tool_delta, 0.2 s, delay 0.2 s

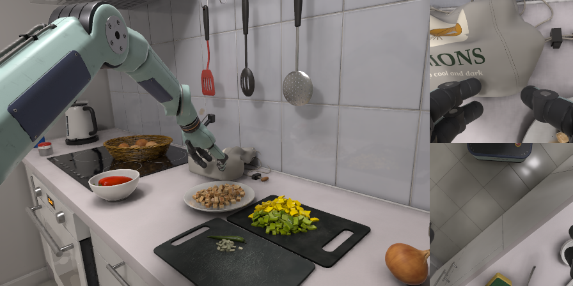R 156 150 -22, 0 100 0, 6 0 100, 152, tips 0 -92 177, 15 90 178, -15 90 178. L -25 317 973, 30 82 48, 74 12 -66, 45, tips 0 34 177, 15 -33 178, -15 -33 178. Camera 389, -1 25 97, 100 6 0

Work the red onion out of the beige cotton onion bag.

R500500500 L499501543500500500499t500500500i500500500m500500500
